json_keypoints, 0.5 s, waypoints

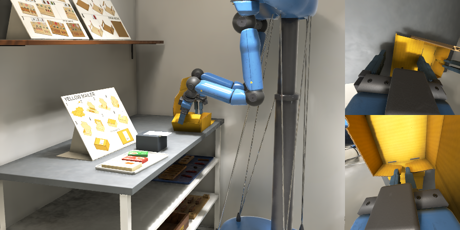R 403 -146 77, -4 -1 -100, 100 4 -4, 18. L 415 126 89, 36 -38 -85, 1 -91 41, 88. Base. Camera -305 2378 492, 32 -93 -16, -94 -33 0
{"right": {"points": [407.8, -145.0, 196.5, 384.4, -146.6, 77.2, 422.3, -145.0, 75.8]}, "left": {"points": [370.9, 171.2, 191.3, 415.4, 76.2, 111.7, 414.0, 174.8, 66.9]}, "base": [0.0, 0.0, 0.000]}

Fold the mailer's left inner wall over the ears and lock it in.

{"right": {"points": [407.7, -145.6, 188.4, 383.0, -146.4, 69.3, 422.5, -144.8, 67.7]}, "left": {"points": [373.6, 177.0, 184.6, 417.9, 78.4, 109.5, 416.3, 174.6, 60.1]}, "base": [0.1, -0.1, 0.000]}
